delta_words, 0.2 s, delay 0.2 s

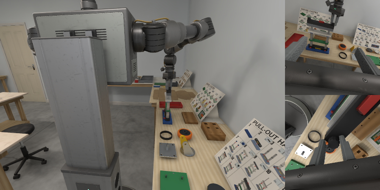R 201 273 960, 0 100 0, 71 0 70, 31. L -238 171 1025, 98 15 -11, -11 0 -99, 110. Base. Camera 1353, -1 33 95, 100 2 0

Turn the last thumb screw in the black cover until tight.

R right 2 down 1 ccw 49 L right 0 B500500500
